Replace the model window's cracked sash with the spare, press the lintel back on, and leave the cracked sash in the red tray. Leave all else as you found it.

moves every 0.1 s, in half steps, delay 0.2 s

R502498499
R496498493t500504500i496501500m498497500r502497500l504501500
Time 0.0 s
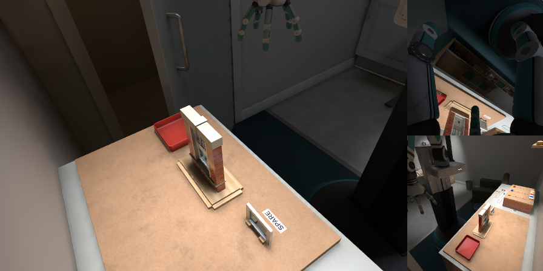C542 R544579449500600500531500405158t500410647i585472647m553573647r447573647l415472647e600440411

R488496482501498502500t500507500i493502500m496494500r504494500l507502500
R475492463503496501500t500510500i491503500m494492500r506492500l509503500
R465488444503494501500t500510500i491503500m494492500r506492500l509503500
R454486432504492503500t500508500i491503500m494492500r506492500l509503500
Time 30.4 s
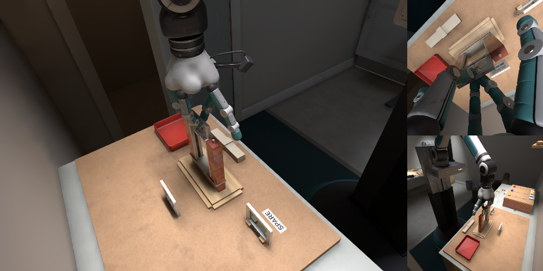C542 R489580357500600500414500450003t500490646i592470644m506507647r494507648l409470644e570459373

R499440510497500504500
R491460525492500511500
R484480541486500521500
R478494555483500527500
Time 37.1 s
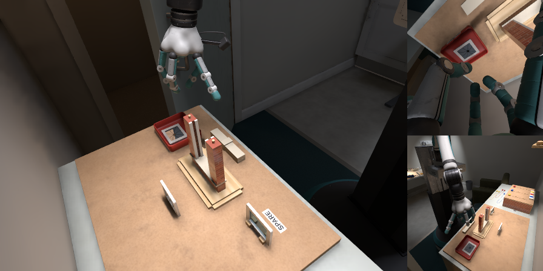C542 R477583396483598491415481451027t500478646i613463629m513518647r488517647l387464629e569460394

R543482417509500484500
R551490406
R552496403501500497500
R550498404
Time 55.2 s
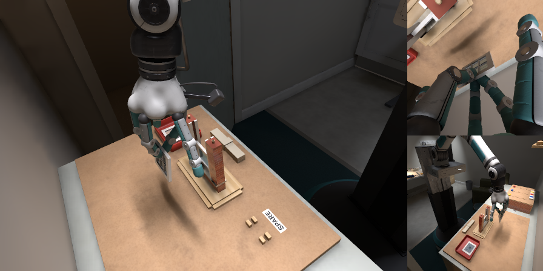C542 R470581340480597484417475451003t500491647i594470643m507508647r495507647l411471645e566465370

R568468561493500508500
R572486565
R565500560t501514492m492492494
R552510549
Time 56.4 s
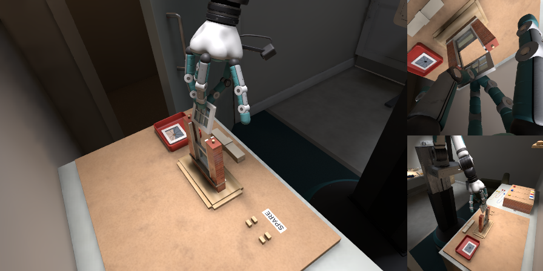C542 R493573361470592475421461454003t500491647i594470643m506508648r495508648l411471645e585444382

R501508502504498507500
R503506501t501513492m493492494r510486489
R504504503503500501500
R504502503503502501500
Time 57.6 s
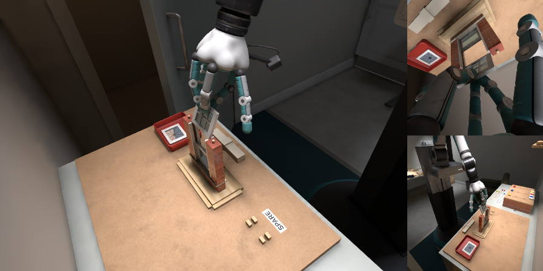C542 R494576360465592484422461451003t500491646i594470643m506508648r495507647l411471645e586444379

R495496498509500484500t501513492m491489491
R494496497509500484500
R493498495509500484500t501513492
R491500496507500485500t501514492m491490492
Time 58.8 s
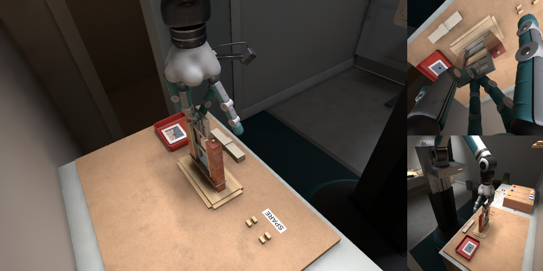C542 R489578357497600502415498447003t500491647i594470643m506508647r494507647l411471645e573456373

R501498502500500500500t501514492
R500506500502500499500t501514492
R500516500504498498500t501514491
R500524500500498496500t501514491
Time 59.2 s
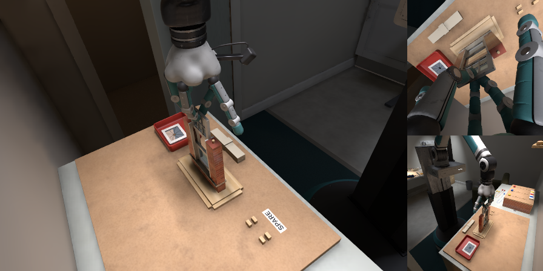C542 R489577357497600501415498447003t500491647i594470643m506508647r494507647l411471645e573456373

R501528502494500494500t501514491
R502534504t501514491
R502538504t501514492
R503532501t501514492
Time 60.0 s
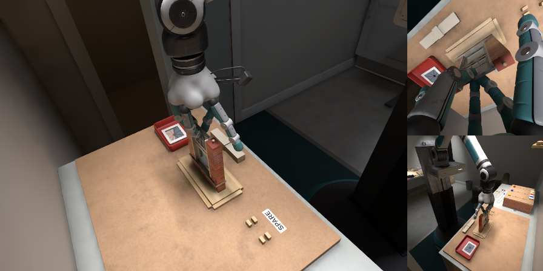C542 R488590357500600500415501447003t500491647i594470643m506508647r494507647l411471645e567463372

Rt501514492m491490492
Rt501510494m493493494r506489492
Rt500504498m498497498r502496498
Rt500500499m501500500r500501500
Rt500499500m501500500
Rm500501500r500500499
Rt500499499m500501499r500500499
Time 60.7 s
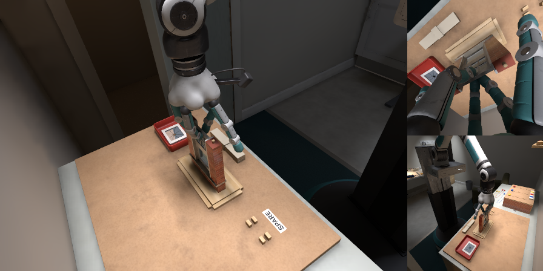C542 R488590357500600500415500447006t500489647i594470643m507509648r493508648l411471645e567463372

R502494504t500497499m501502499r498502499
R502482504t500493499i506498496m503505499r496505499l492498496
R502468504t500491500i510497493m504507500r495508500l487496492
R509452513498504501500t500490500i513495490m506508500r494509500l482494488
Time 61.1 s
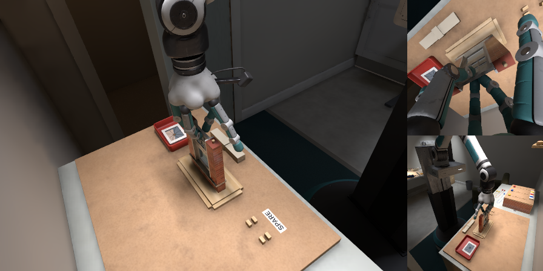C542 R488589357500600500415500447010t500487646i595469643m508510647r492510647l411471645e567463372

R518444529498508501500t500490500i510496492m506509500r494509500l486495490
R532460555t500490500i509497493m507509500r493509500l490497493
R546488580t500489500m507510500r493510500l494498495
R550514591i504499497l496499497
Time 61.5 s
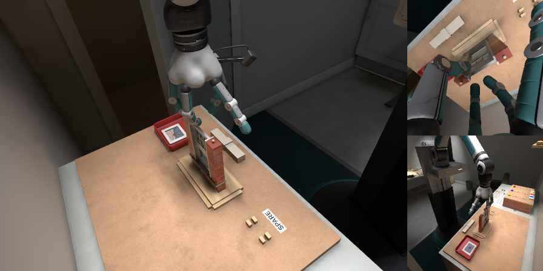C542 R491579361499600500414499449034t500474646i608465633m514520646r486519646l393465634e572457375

R547532586
R536560562
R523584538l499500499
R511600517
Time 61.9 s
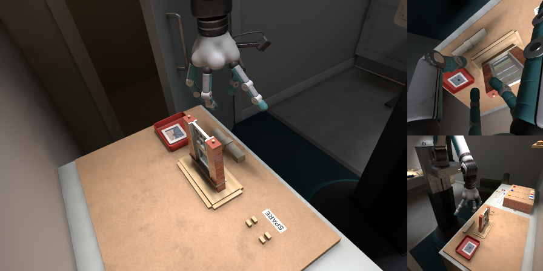C542 R501584379499600499414499450053t500465646i612464630m520528646r480528646l388464630e576452383

R506602506
R503596501
R503584501
R503562501
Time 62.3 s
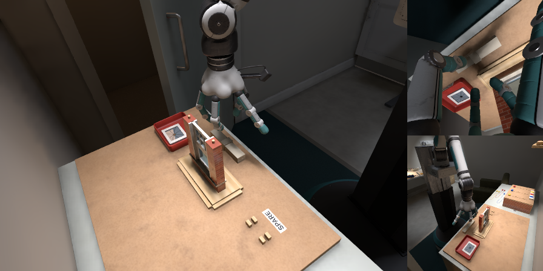C542 R503606382500600500414500450054t500465646i611464631m520528647r480528646l389464631e567461385

R503540501
R503520501
hold
hold
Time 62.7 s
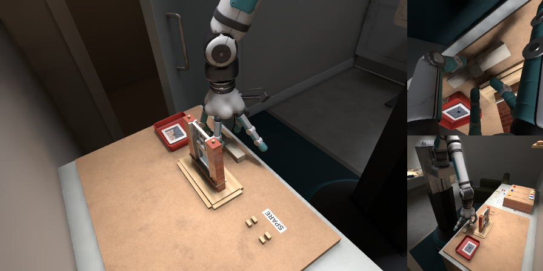C542 R503619383500600500414500450054t500465646i611464631m520528647r480528646l389464631e561471384

hold
R500512500t500502500m498497500r502498500
R499528498t500504500m497496500r503496500
R502536499m497496500
R503532501t500504500m497496500r503496500
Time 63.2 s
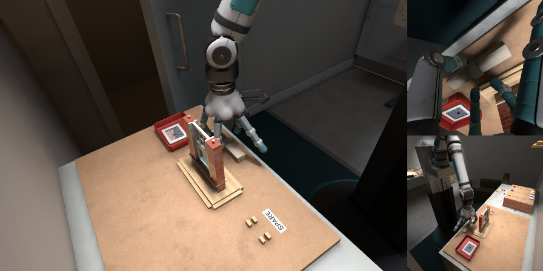C542 R503620382500600500414500450053t500465646i611464631m520528647r480528646l389464631e560472384

R501518502t500504500m497496500r503496500
Rm497496500r503496500
Rt500504501m497496500r503496500
Rt500504501m497496500r503496500
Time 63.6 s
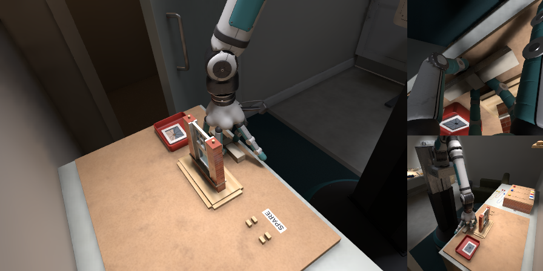C542 R503627382500600500414500450041t500471646i611464631m516523647r483523647l389464631e557477384

Rt500504500m497496500r503496500
Rt500506500m497496500r503496500
Rt500506500r503496500
Rt500505498i501500499m497496498r502497498l499500499
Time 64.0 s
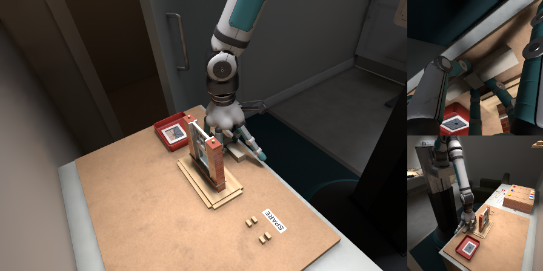C542 R503627382500600500414500450031t500475647i611464631m513518647r487519647l389464631e557477384

Rt500509495i498501502m495492495r505493495l502500502
Rt500513492i495502504m492489493r507490493l505501504
Ri493502506l507502506
Rt500512493i494502505m493491494l506502505
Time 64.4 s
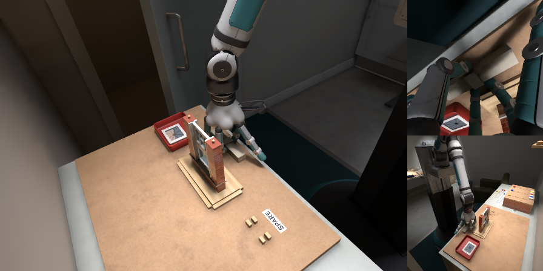C542 R503627382500600500414500450028t500477647i610464632m512517647r487517647l389464631e557477384

R503496501i494502505l506502505
R503482501
R502462499
R500436500
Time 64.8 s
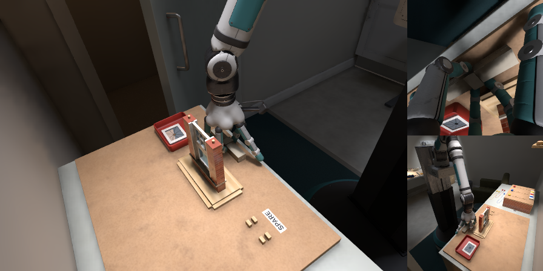C542 R503627382500600500414500450027t500477646i603467638m512516646r488517646l397466637e557477384

R501414497
R497398495502498499500
R498390492i499500500l501501501
R495388491501500497500
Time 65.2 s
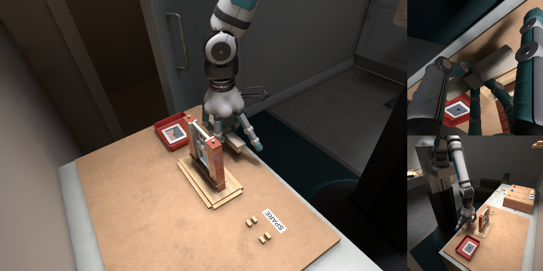C542 R503614382500600500414499450027t500477646i601467640m512516646r488517646l399467639e562468384

R493390488
R487398475i496501503
R477410458i494502504r507492495
R464440435i496501502
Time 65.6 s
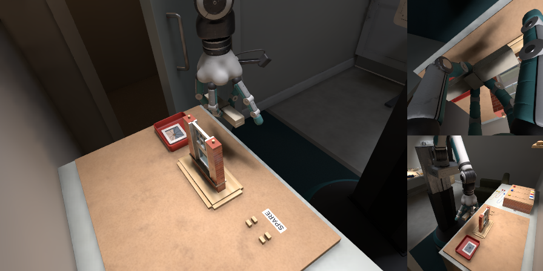C542 R501590380501600501414501449027t500477646i599468640m512516646r488517646l400468640e573455383

R455472418i501500499
R458498423i500500499
R466510439i498501501
R481520465i496501502
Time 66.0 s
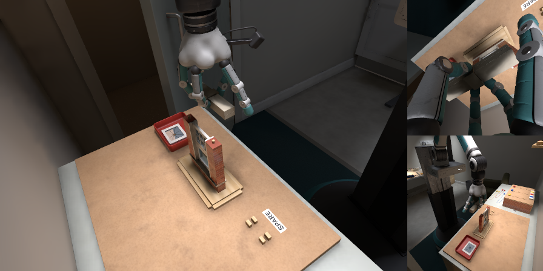C542 R494576366501600501414501449027t500477646i595469643m512516646r488517646l400468640e575453377

R493524488i495502502
R500516500
R501504502
hold
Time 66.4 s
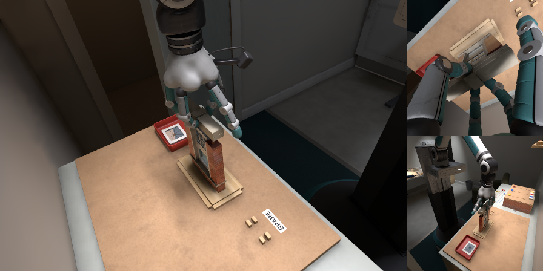C542 R489581357501600501414502449027t500477646i592470644m512517646r488517646l400468640e570459373

hold
R501504502
R498508501500502500500
R498510501
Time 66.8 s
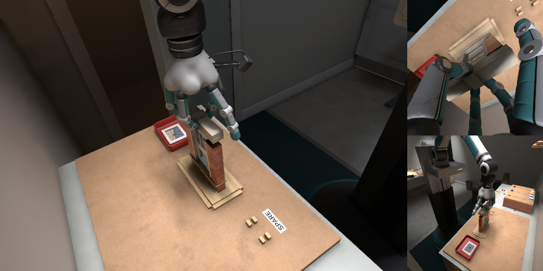C542 R488582357501600501414501449027t500477646i589471645m512517646r488517646l400468640e570460373

R500508500
R503506501498500501500
R503504501
R502504504
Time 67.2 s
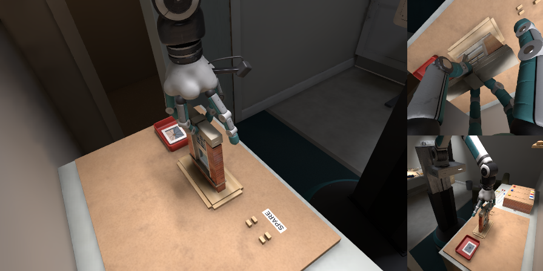C542 R488584357501600501414501450027t500477646i589471645m512517646r488517646l400468640e568461373

R501504502
hold
hold
hold
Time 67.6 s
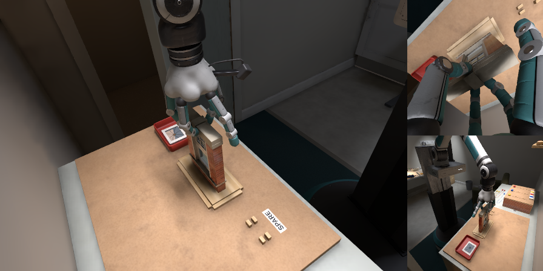C542 R488585357501600500414501450027t500477646i589471645m512516646r488517646l400468640e568462373

R503504501502500499500t500521488i503499499m488484489r511485490l499499499
R503508501t500533476m482475479r518476480l498499499
R503512501t500536472i501499500m480473476r520473476l499499499
R501514502i499500501
R501518502i498501501l501500501
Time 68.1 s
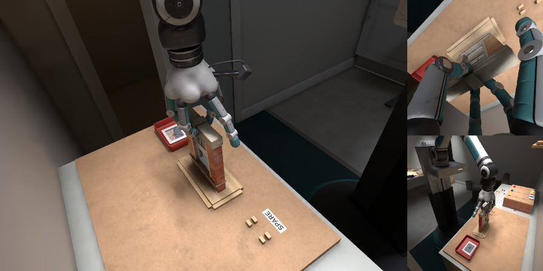C542 R488586357501600501414501450025t500478646i592470644m512516646r488516645l400468640e568462372

R501520502l502501502
R503524501l502501501
R503528501
hold
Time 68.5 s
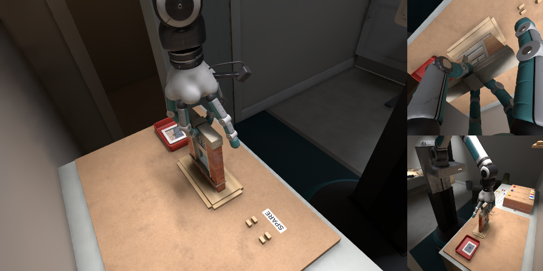C542 R488586357501600501414501450024t500478645i590471645m512515645r488516645l400467640e567463372

Ri499500500r519474478l503501502
hold
hold
R503514501
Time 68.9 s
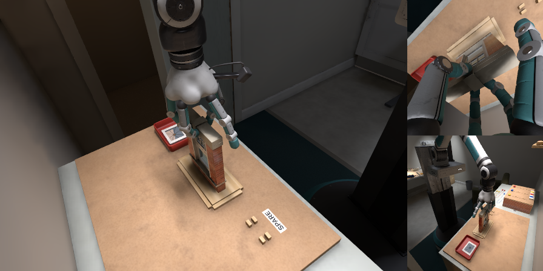C542 R488586357501600501414501450024t500478645i589471645m511515645r488515644l403468642e567463372

R503504501
R501496502
R503492501
R504490503
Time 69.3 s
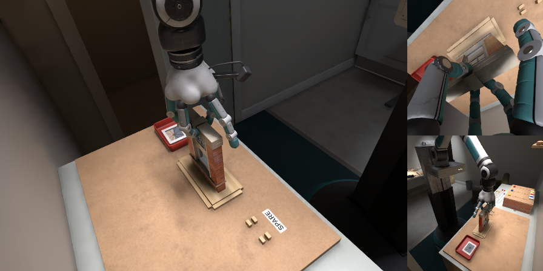C542 R488586357501600501414502450024t500478645i589471645m511515645r488516645l405469643e567463372

R504492503
hold
hold
R501498502
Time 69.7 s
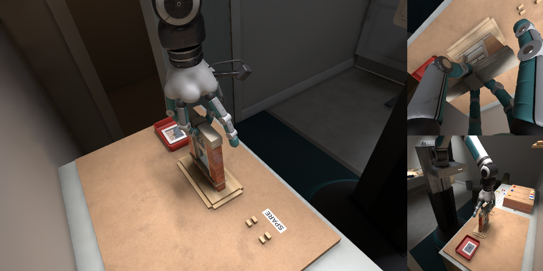C542 R488586356501600501414502450025t500478645i589471645m511516645r488516645l405469643e568462372

R501500502
R501500502
hold
hold
R504498503t500520489m489485490r511485490
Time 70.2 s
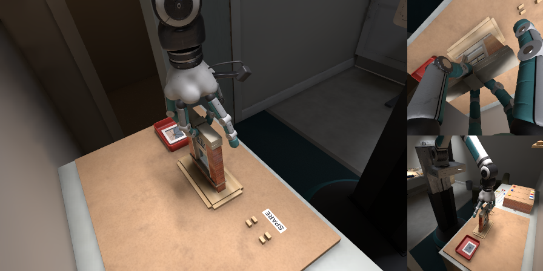C542 R488586356501600501414502450025t500478645i589471645m511516645r488516645l405469643e568462372

R504498503500502500500t500500499m500499500r500499500
Rt500499500m500501500r500501500
R501498502499500498500m500501500
R501498502499498498500t500501499r500500499
R501496502t500500499m500500499r500500499
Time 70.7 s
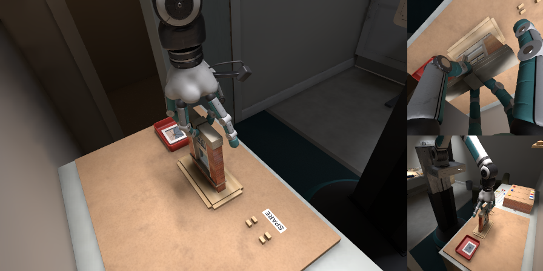C542 R488586357501600501413501451028t500475646i589471645m513516646r487517646l405469643e568462372

R503484501t500497499i502499499m503504499r497504500l499500499
R504470503t500490500i511496494m507511500r493510501l491497494
R511452508t500486501i513496492m509513501r491513501l489497493
R524438514t500487501i516495490m509512501r492512501l490497493
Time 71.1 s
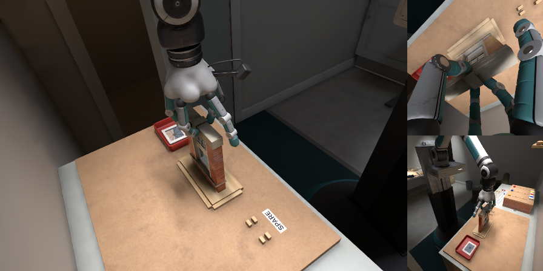C542 R488585357502600501414502450032t500474645i589471645m513518645r486518645l405469643e568462373

R544438526t500489501i514496490m508510501r493510501
R564448538t500489500i510497492m507509500r493509500l496499497
R575462546t500489500m507509500r493509500l496498496
R579472548t500493500i503499497r495507500
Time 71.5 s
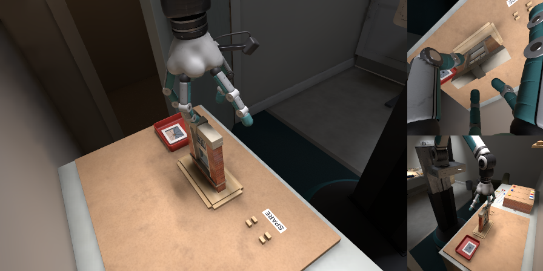C542 R493573359502600500413502450065t500458646i607465634m523532646r477532647l394466635e575453375

R574480544t500498500l496499497
R566484537l495498495
R549488530l496499497
R532490521l497499497
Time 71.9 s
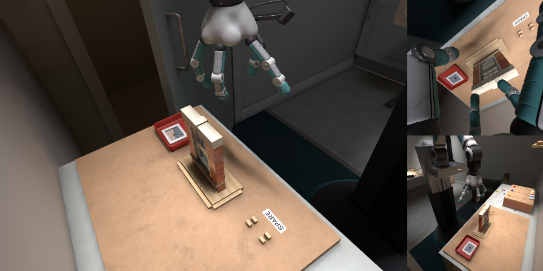C542 R509567369501600500414501450086t500448646i612464629m530541646r470541647l392465634e589442380

R516494509
R506498503
Rl497499497
hold
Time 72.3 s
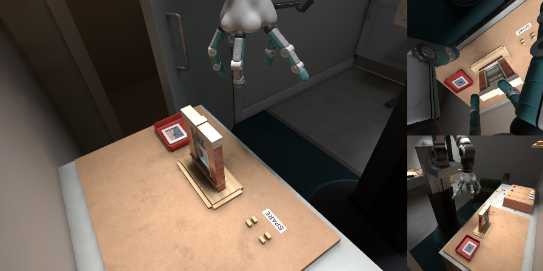C542 R517565373502600500414502450086t500448646i612464629m530541646r470541647l389464631e595438382

hold
hold
hold
hold
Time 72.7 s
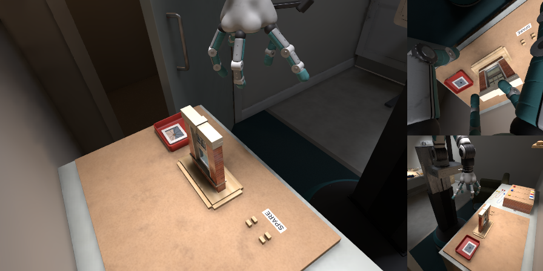C542 R517565373502600500414502450086t500448646i612464629m530541646r470541647l388464630e595438382

hold
hold
hold
hold
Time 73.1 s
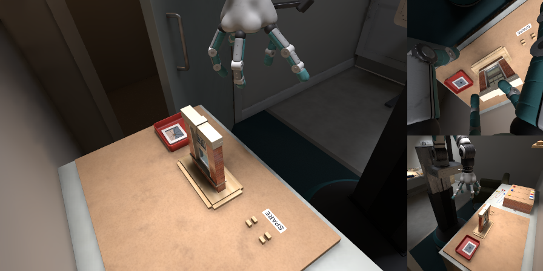C542 R517565373502600501414502450086t500448646i612464629m530541646r470541647l388464630e595438382

hold
hold
hold
hold
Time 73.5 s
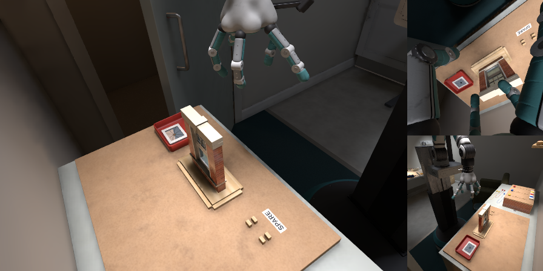C542 R517565373502600501414502450086t500448646i612464629m530541646r470541647l388464630e595438382

done
